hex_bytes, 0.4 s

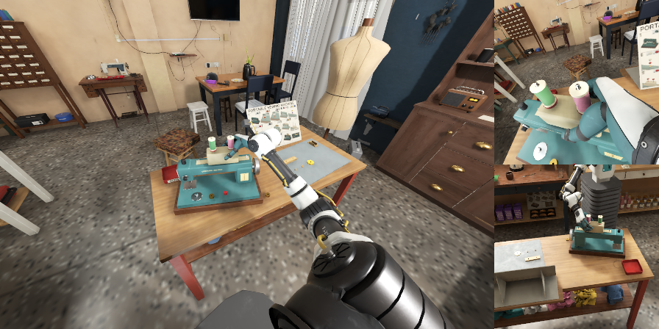R -86 435 608, -76 64 -13, -17 0 99, 78, tips 15 0 124, 21 93 126, 4 94 125, -13 94 121, -28 95 107. Base. Head -39 38. Camera 682, 1 64 77, 100 -2 0

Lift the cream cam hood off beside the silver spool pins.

7F68028588008008002F5800800800800800800800800800800800800800800800800800800800800
